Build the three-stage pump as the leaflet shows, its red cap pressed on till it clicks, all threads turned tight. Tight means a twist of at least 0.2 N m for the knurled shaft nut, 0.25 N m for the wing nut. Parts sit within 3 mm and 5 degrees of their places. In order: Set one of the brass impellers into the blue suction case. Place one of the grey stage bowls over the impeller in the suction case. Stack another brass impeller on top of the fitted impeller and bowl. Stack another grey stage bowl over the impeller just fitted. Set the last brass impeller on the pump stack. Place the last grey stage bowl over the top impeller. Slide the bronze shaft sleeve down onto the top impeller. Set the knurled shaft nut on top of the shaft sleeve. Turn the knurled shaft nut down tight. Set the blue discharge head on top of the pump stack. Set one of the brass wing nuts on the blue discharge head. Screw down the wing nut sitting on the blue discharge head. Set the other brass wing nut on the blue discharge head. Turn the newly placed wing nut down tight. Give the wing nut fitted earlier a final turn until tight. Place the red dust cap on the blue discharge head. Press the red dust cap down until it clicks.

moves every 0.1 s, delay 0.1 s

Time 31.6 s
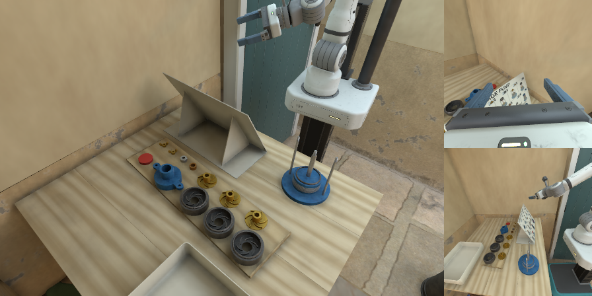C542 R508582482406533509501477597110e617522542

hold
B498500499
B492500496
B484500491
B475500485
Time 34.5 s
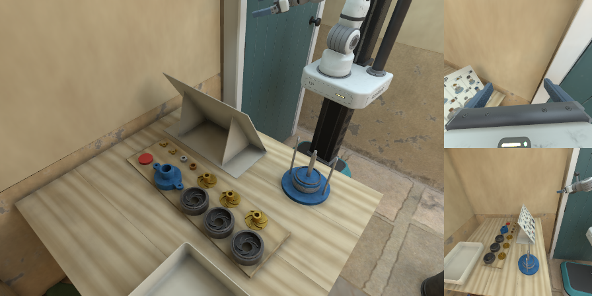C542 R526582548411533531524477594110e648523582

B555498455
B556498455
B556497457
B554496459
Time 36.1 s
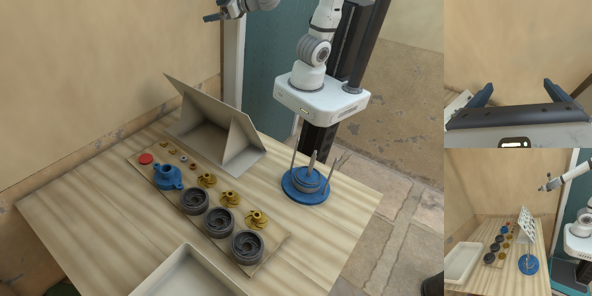C542 R484582536417533545539477589110e608522549

hold
hold
hold
R494501487499498499460 B500500500
R488503472498496498460
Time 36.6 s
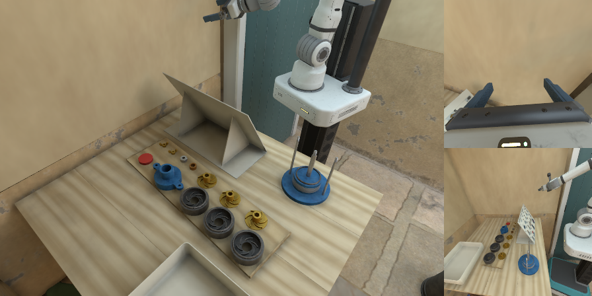C542 R485582536417533545539477589110e608522549

R483505456497493498460
R480507448497492497460
R481507443497491497460
R483508442496491497460
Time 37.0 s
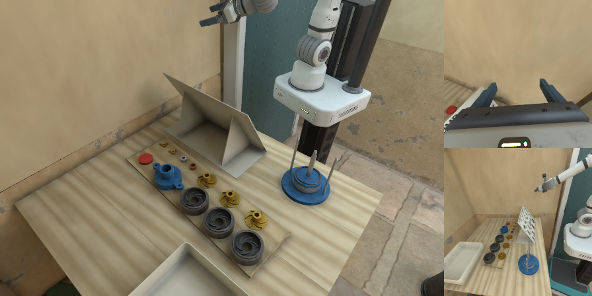C542 R479584522415537537531479593088e600521546

R487509441496491497467
R489510441497491497500
R492511440497491496500
R495512441497491496500
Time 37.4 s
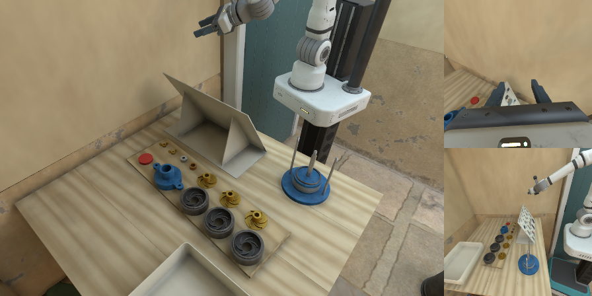C542 R473588498413542525520482596052e588521537

R498513441497492497500
R501513441497492497500
R503514441497492497500
R505515442497491496500
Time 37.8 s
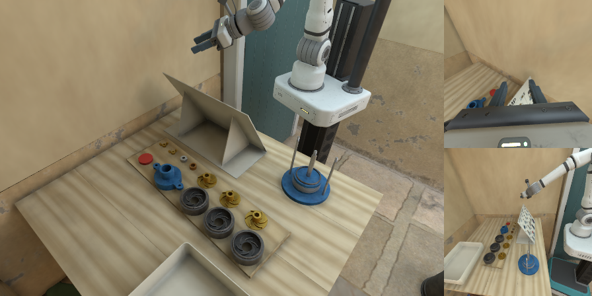C542 R472593475413547514508485599046e580523527

R508516443497492496500
R510516442498492496500
R513517443498492497500
R515517444498492497500
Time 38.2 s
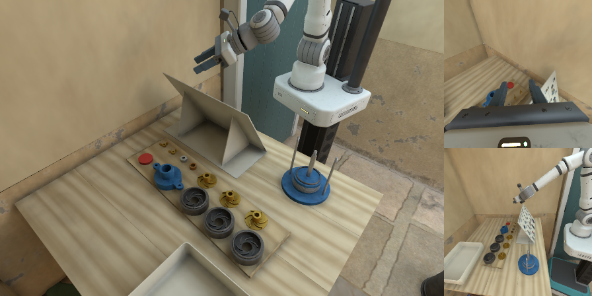C542 R475599451415552503497488599046e574526516

R518518446498492497500
R520519446498492496500
R522520447498492496500
R523519448498493496500
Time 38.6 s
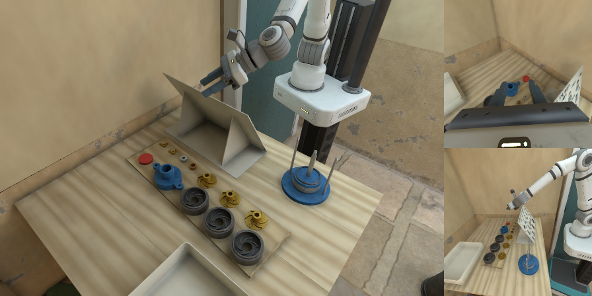C542 R482607429417556493486491599046e572530505

R526520450498493497500
R528520451498493497500
R530521452498493496500
R531521453498493496500
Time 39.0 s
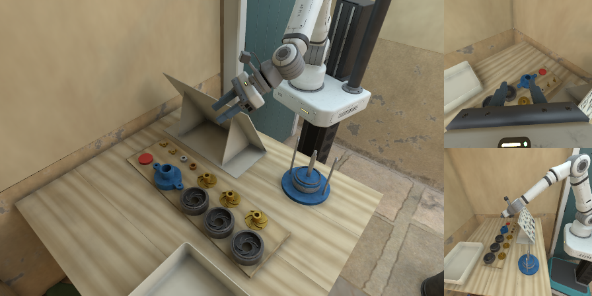C542 R492615409421559484476494597046e571535494

R533522455499493496500
R535523457499492497500
R536524459499493497500
R535526461499493497500
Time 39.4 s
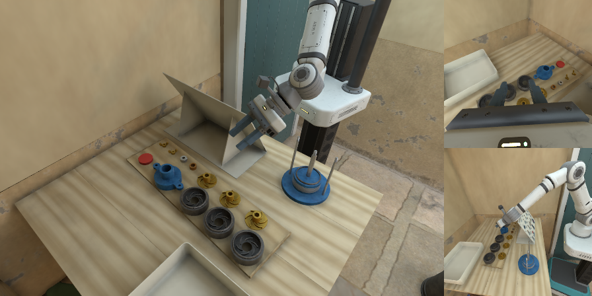C542 R505624391426563476467497594046e573541483

R530532468499495497500
R522540477499496497500
R512546488
R504548495
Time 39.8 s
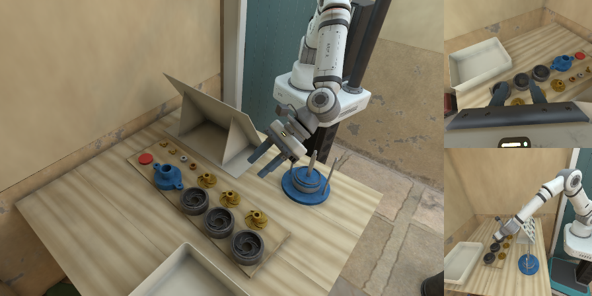C542 R517637378430565470460500592046e576549473

R501548499
R500548500
R500548500
R500547500
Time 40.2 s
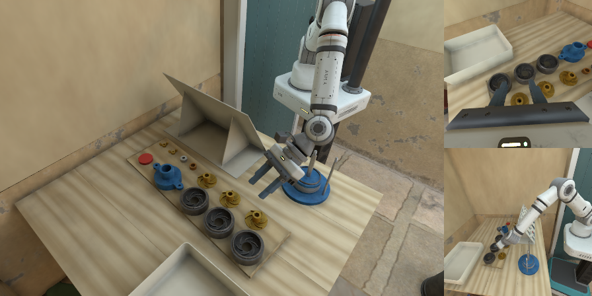C542 R518656377431566470460500591046e575558465

R500541500
R500533500
R500519500
hold
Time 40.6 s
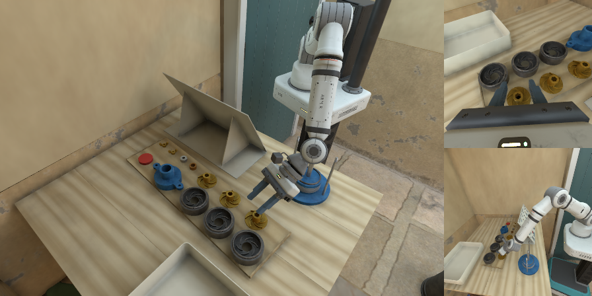C542 R518673377431566470460500591046e573567459

hold
R500499501
hold
R501504500500499500500
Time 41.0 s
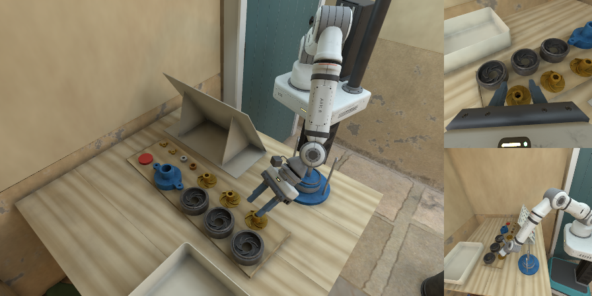C542 R518675377431566469459500591046e573568458

R503511500
R505518499500499500500
R505520499500499500500
R503519499
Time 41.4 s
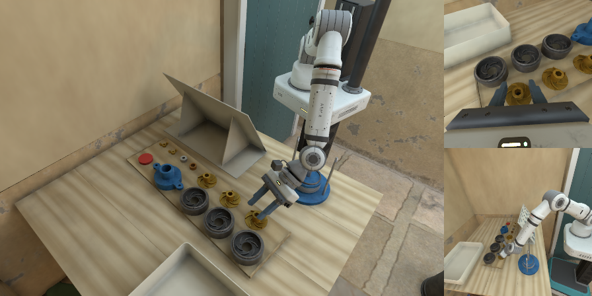C542 R520680376432566469458500591046e573570457

R502517500
R501513500
hold
hold
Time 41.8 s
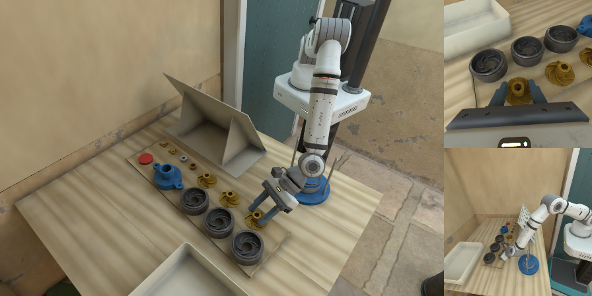C542 R520686376432566468458500591046e573575454

R500499500
R500500500500500500460
R500500500500500500460
R500499500500500500460
